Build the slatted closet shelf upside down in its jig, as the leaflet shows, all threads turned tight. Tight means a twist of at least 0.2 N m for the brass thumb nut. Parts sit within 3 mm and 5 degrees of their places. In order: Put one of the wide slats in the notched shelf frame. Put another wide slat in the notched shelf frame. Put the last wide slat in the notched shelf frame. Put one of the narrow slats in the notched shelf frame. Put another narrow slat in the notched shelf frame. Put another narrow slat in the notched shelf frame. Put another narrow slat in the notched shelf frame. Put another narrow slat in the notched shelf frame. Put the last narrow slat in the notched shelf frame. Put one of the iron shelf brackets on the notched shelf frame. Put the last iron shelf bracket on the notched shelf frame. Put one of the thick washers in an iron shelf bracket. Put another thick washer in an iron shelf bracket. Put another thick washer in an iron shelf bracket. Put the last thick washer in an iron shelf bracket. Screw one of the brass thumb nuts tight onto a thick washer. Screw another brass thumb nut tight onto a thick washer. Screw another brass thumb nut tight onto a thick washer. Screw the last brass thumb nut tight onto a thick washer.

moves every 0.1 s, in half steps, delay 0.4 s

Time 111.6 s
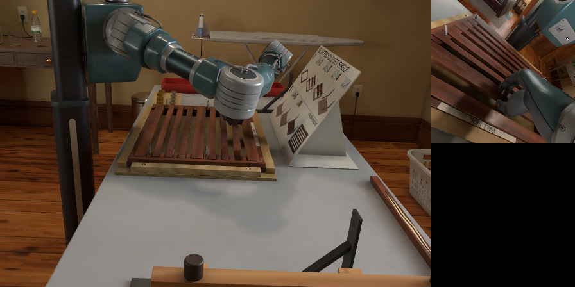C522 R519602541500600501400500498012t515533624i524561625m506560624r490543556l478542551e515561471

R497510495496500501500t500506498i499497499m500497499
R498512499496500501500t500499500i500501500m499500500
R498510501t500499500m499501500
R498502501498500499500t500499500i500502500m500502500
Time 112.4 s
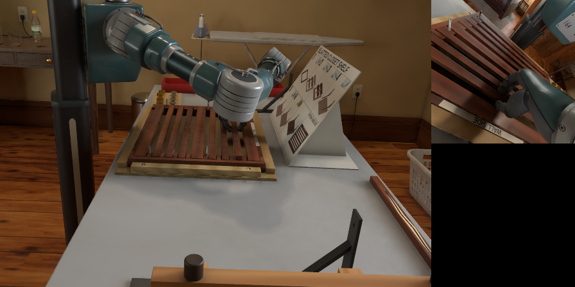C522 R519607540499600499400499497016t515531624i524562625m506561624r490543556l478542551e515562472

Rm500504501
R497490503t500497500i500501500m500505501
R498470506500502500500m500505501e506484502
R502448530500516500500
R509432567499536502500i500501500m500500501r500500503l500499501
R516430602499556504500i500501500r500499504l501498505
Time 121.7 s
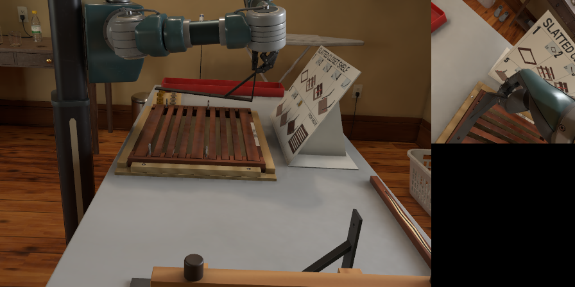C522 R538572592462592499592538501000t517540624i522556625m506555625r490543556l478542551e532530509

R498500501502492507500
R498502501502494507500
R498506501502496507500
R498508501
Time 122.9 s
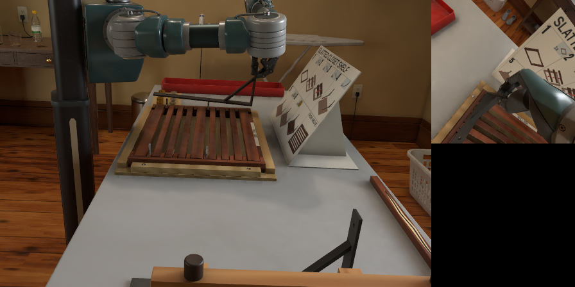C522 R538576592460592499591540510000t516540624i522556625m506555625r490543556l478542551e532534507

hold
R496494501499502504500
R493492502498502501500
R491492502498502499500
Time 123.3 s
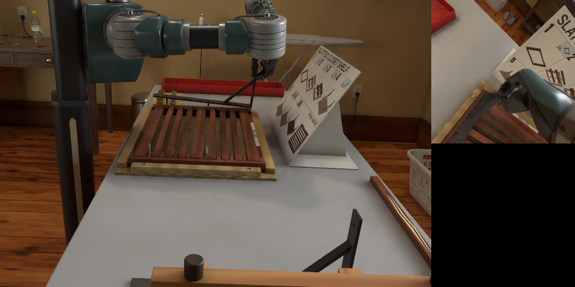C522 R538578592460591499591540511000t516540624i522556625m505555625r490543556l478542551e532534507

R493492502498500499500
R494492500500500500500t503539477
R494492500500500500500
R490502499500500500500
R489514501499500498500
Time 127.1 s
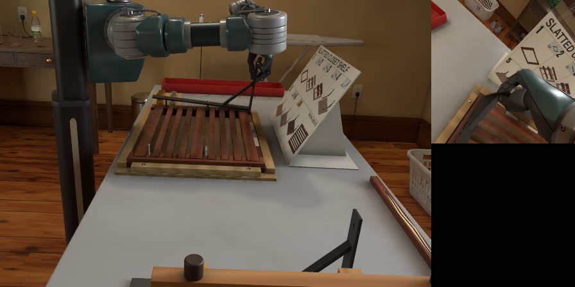C522 R536579592477597498597523505000t515545623i523559626m507559626r490543556l478542551e532532509

R482508504499498496500
R483516502499498496500
R492514500499500496500
hold
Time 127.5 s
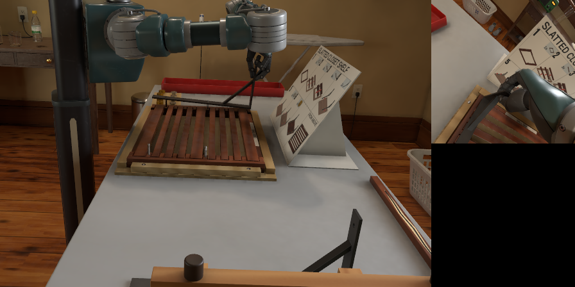C522 R535578593481598498598519506000t515545623i523559626m507559626r490543556l478542551e532530510

hold
R491504502
hold
hold
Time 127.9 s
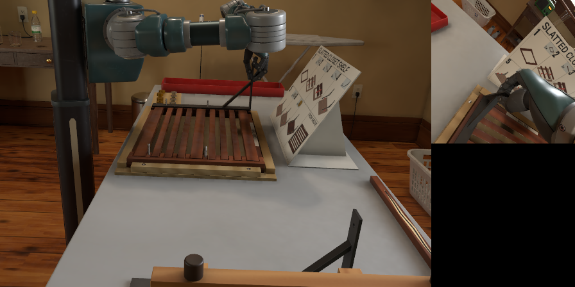C522 R534580593485599498599515506000t515544623i522558626m507557626r490543556l478542551e532531510

R491508502499500498500t502521490i499489496m499489495
Rt500501500i500499500m500499500
Rt500499500i500501500m500501500
Rt500498500i499501500m500501500
Ri499501499m500501499
Rt500497500i499501499m500501499
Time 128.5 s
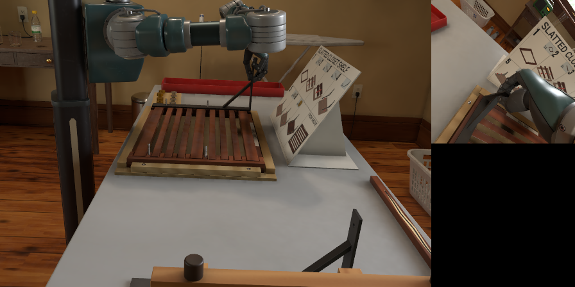C522 R534580593487599498599513506001t515543623i523559626m507558626r490543556l478542551e532531510

Rt500489500i500507499m500507499r500499502l500499503
Rt500487501i501509499m499509499r500498506
Ri502507500m499507500r500499505l501498506
Ri501501500m500501500l500499503
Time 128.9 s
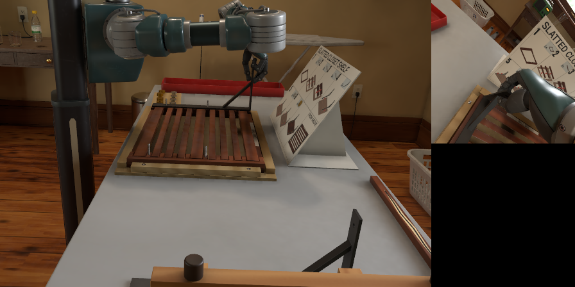C522 R533581593486599498599514506006t515541623i522562626m507561626r490543556l478542551e532532511

R498490499t500498500i501497500m500498500r500500502l500500503
R499472502i500497500r500500502l500500502
R499454502t500499500r500500502
R498444501r500500502l501500501
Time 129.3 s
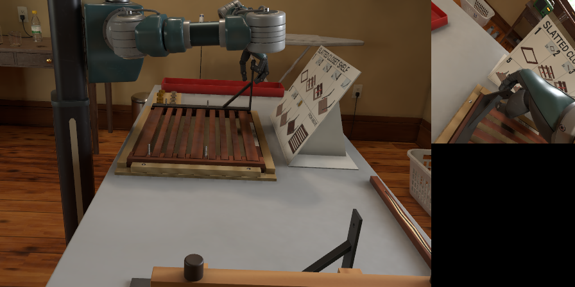C522 R533581593486599497599514506026t515529624i523570625m506570625r490541561l478540556e532532511

R498440501l501500501
R498436501e493456496
R498444501r500499501e490450497
R498458501l500499501e491458495
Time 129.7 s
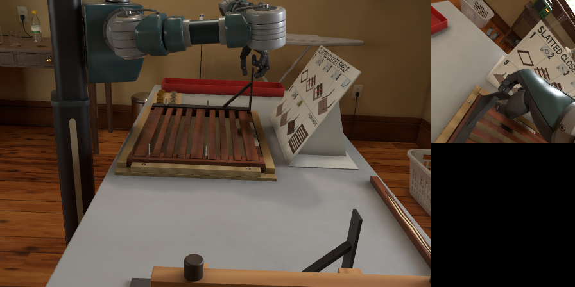C522 R533574593486599497599514506025t515528624i524567625m506567625r490541564l478540558e532528511

R498476501r500499501e493472496
Re497488497
hold
hold
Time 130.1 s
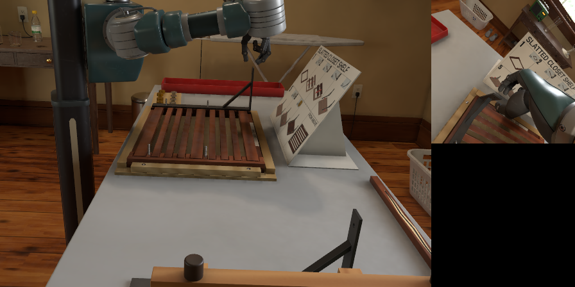C522 R533564593486599497599514506025t515527624i524567625m506567625r490541565l479540559e530521511

hold
hold
hold
R498500501
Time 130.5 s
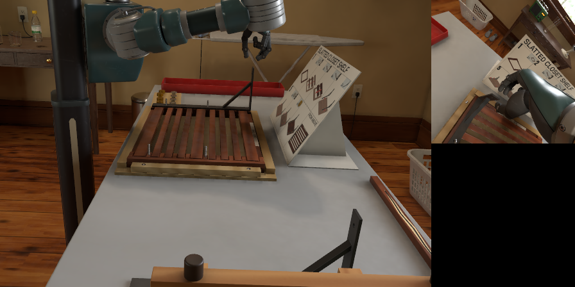C522 R534562593486599497599514506025t515527624i524567625m506567625r490540566l478539560e530518510

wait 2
R498500501 B498496500
B494486500
B489472500
B484461500
B481455500
B482457500
B486466500
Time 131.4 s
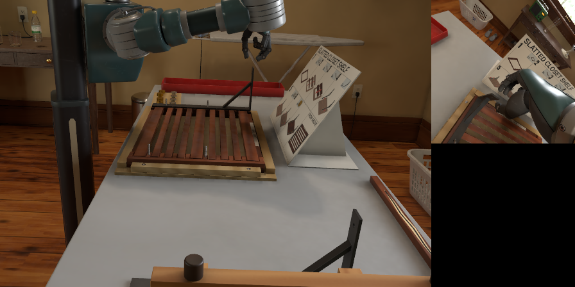C522 R533562590486599497599514506025t515527624i524567625m506567625r490540566l478539560e529518505

B492481500
hold
hold
hold
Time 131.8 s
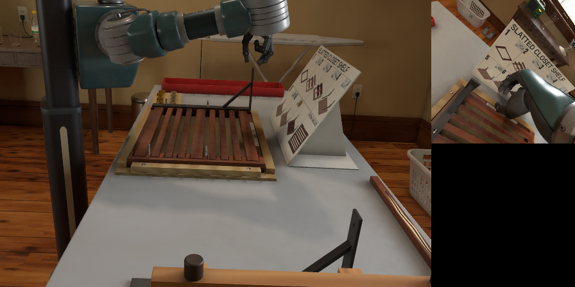C522 R533562570486599498599514506025t515527624i524567625m506567625r490540566l478539560e529518487

hold
hold
hold
hold
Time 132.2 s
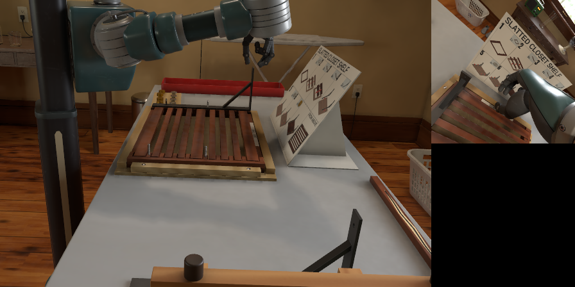C522 R533562568486599497599514506025t515527624i524567625m506567625r490540566l478539560e529518486

hold
R499496479
R502494453
R509494413501502502500
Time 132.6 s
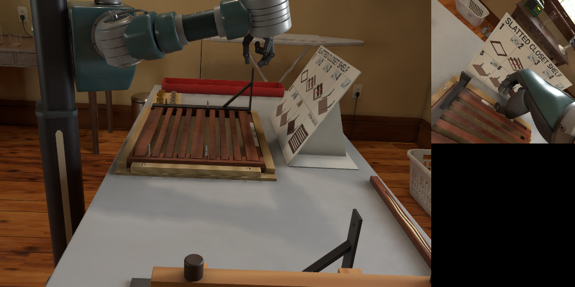C522 R533562568486599497599514506025t515527624i524567625m506567625r490540566l478539560e529518486

R512498387
R513500369499502504500e461522367
R512502364499500504500e447524368
R514502365499500504500e434528368
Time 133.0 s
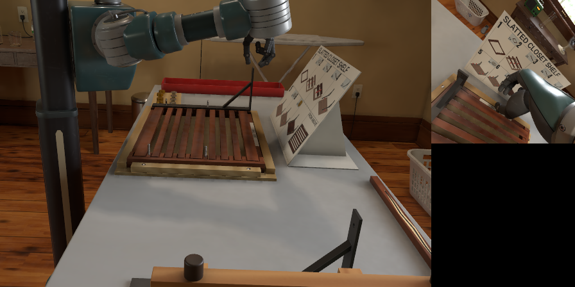C522 R533561562486599497599514506025t515527624i524567625m506567625r490540566l478539560e528519476

R514502363499500504500e422534373
R514502363499502504500e413536383
R514502363e406540394
R514504365499502502500e401536407
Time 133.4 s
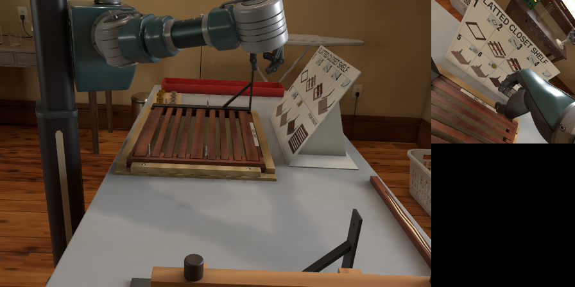C522 R537561535483599498598517505025t515527624i524567625m506567625r490540566l478539560e518524449

R514504365499502502500
R514506363499502504500
R514504363
R516506363499500504500
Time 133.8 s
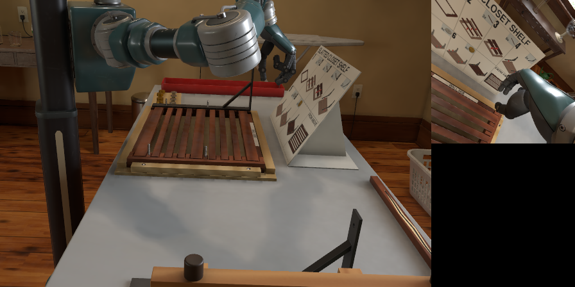C522 R540562508481598498598519504025t515527624i524567625m506567625r490540566l478539560e500531428

R514504365
R514504365499502504500
R514506363
R514506363e451516489
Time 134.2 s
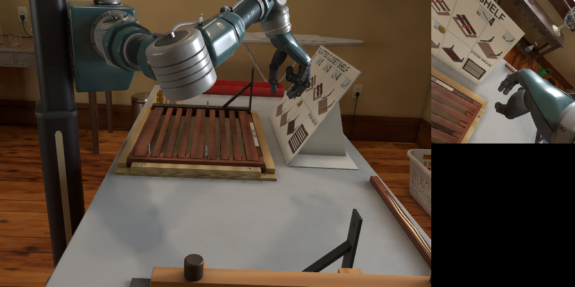C522 R544563480479598499598521503025t515527624i524567625m506567625r490540566l478539560e480538416

R514506363499500502500e463516492
R514506365499500504500e476514496
R516508365
R516508365498502501500
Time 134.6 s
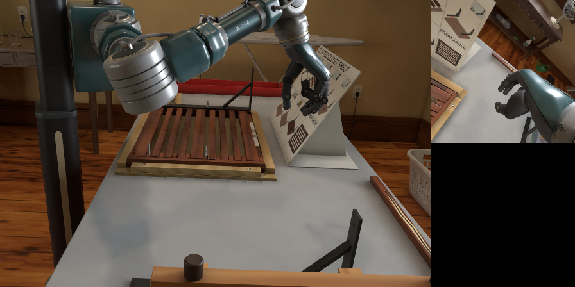C522 R547564456476597499597524502025t515527624i524567625m506567625r490540566l478539560e470541412

R514510363499502502500
R514510363499502504500
R516510365
R515512369497500503500
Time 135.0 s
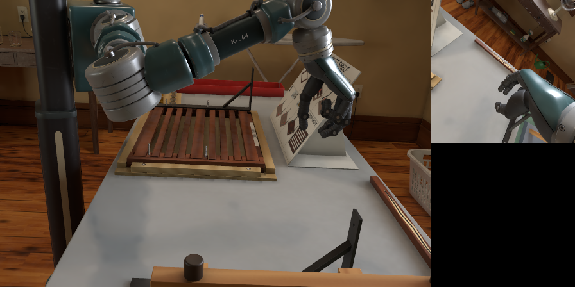C522 R551566425474597499597526502025t515527624i524567625m506567625r490540566l478539560e464543411

R514514378
R511516406498500501500
R508516438
R503508472
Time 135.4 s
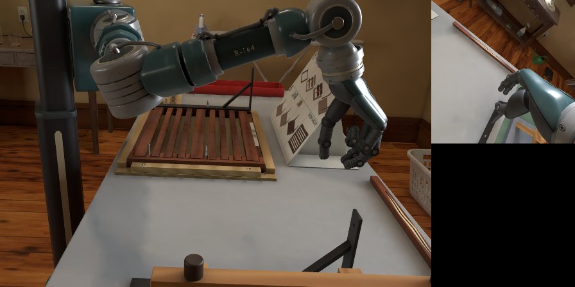C522 R554568400472596500596528501025t515527624i524567625m506567625r490540566l478539560e468541412

R500500492498500499500
hold
R499498504
hold
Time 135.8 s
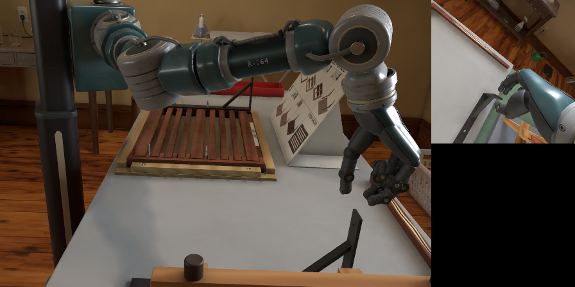C522 R557572380471596500596529501025t515527624i524567625m506567625r490540566l478539560e477538415

hold
hold
R497496505
hold
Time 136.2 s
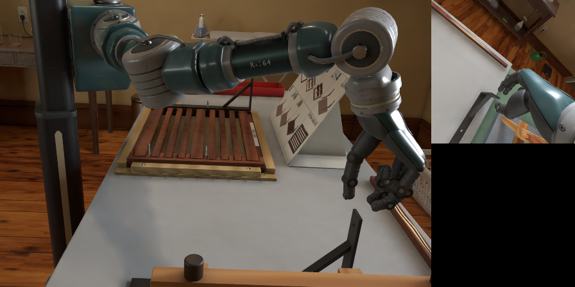C522 R557572378471596499596529501025t515527624i524567625m506567625r490540566l478539560e479538415

hold
R497498503
hold
hold
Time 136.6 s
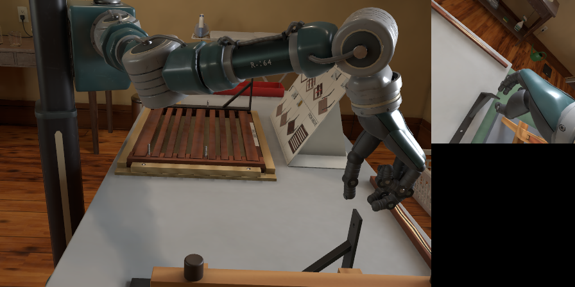C522 R557572379471596499596529501025t515527624i524567625m506567625r490540566l478539560e478538415

R497514503
R498530506
R497546505
R497552503
R497554503
R497550503t500502500i500498500m500498500
R498538501t500504500i500496500m500496500
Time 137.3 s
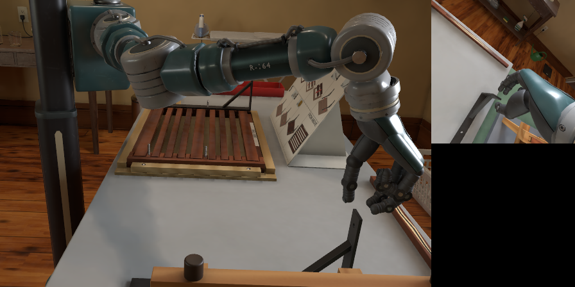C522 R557576379471596499596529501025t515527624i524567625m506567625r490540566l478539560e477539414

R496526501m500496500
R497512503t500504500i500496500m500496500
Rt500503500i500496500m500496500
Rt500503500i500496500m500496500
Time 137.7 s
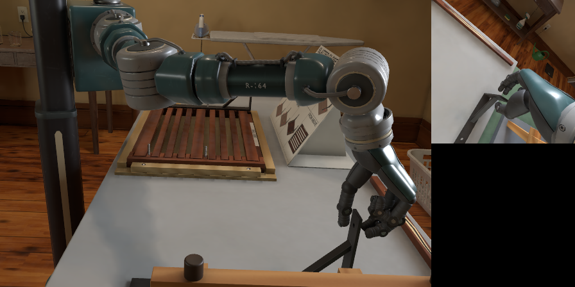C522 R557587380470595499595530501023t515528624i524566625m506566625r490540566l478539560e475539414

Rt500503500i500496500m500496500
Rt500503500i500496500m500496500
Rt500504500i500496500m500496500
Rt500504500i500496500m500496500
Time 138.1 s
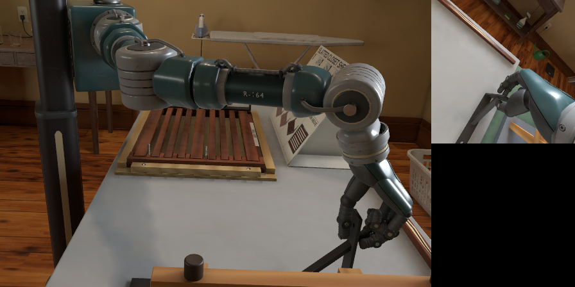C522 R557589380471596500596529501013t515533624i524561625m506561625r490540566l478539560e474540413

Rt500504500i500495500m500495500
Rt500507498i499497499m500497499
Rt502523490i497490495m499490494r500501498l501501498
Rt505537479i496483491m498483489r500500497
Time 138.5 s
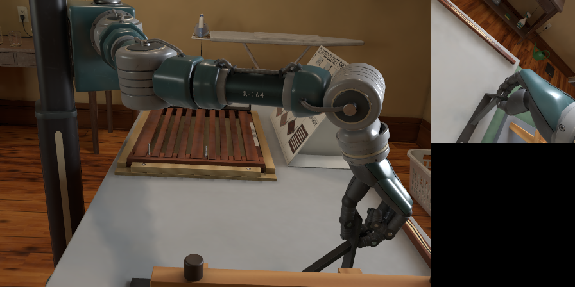C522 R557589380471596500596529501006t515536624i524557625m506556625r490540566l478539560e474540413

Rt506540476i496480490m498481488r500500497l501500497
R498494501i496480490m498480488r500500497l501500497
R497490503r500500497
R497484503r500500497l500500498
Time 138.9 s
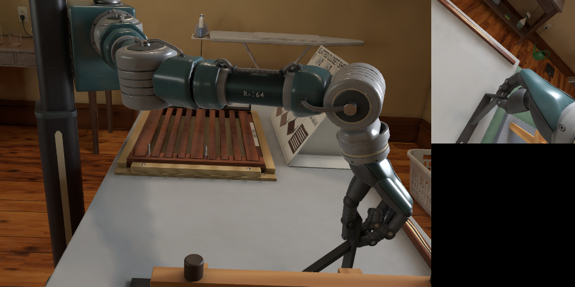C522 R557589380471596500596529501001t515539624i523554625m506555625r490541565l479539559e474540413

R497472510r500500497l500500498
R495464517
R493454527501500504500r500501497l500501498e502504501
R490448539500500506500e498506499
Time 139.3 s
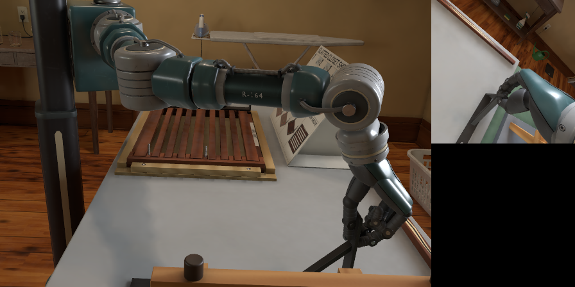C522 R557589379471596500596529501000t515539624i523554625m506555625r490540561l479539555e474540413

R489444557e494504498
R487446577r500501499l500501499e488502499
R483452593500500508500e486504498
R480458606e488504499
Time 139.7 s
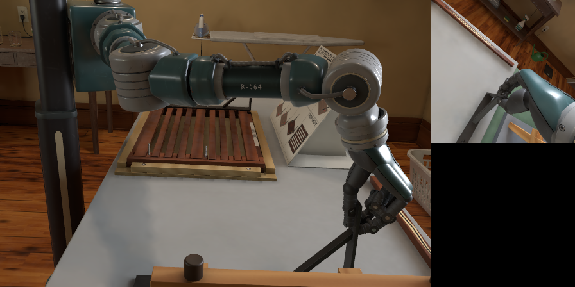C522 R557584382472596500596528501000t515539624i523554625m506555625r490540558l479540553e472540413

R481464617500500508500m499479487r499501499l500501499e490502499
R480468627500500508500e496502501
R479474631e503504503
R477480632502500509500
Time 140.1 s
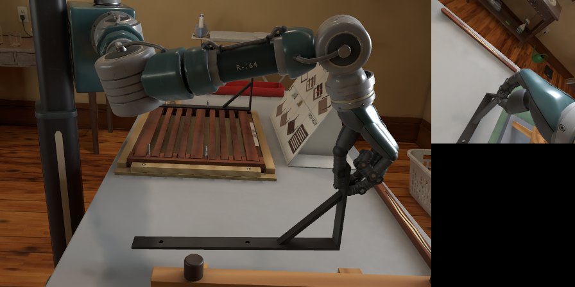C522 R554573398471596499596529501000t515539624i523554625m506555625r490542557l478541552e466542411

R477484632502500509500
R477486632501500511500
R479488633
R478492635502500509500
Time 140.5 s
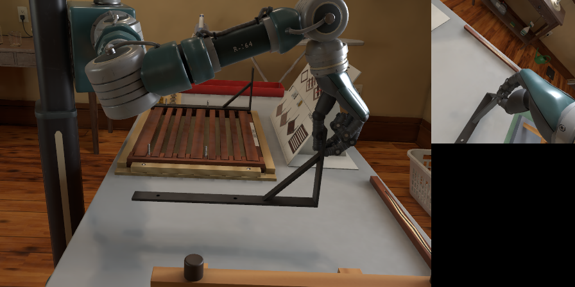C522 R550568423469595498595531500000t515539624i523554625m505555625r489542556l478542551e465542411

R477496631502500509500
R478500627
R478504618500500508500
R481508609500500508500
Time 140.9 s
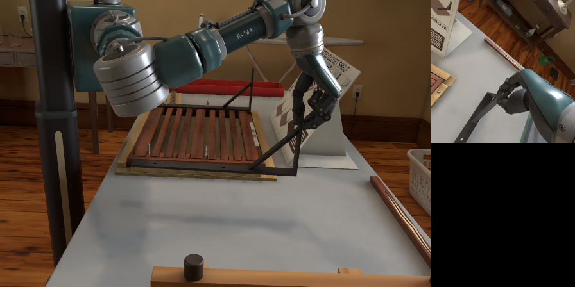C522 R546566446467594498594533500000t515539624i523555625m505555625r489542556l478542551e469541412

R484510591
R486510573502500507500
R488510553t505538477m499479487r500501500
R490508539500500506500
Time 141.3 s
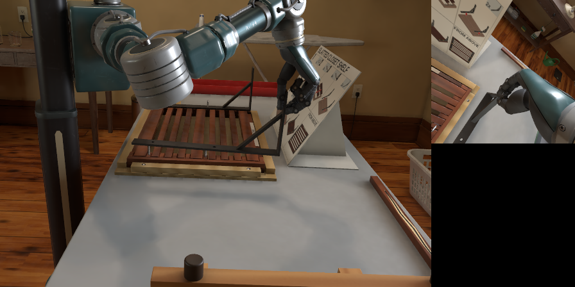C522 R541568474464593498593536500000t515539624i523555625m505555625r489542556l478542551e482538417

R493506525
R496502514500500506500
R498498506
R498496501500500506500
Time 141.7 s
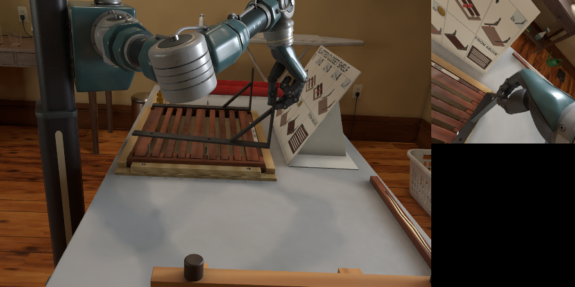C522 R538571487463593499593537501000t516539624i523555625m506555625r490543556l478542551e489537420

hold
R498496501500500506500
hold
hold
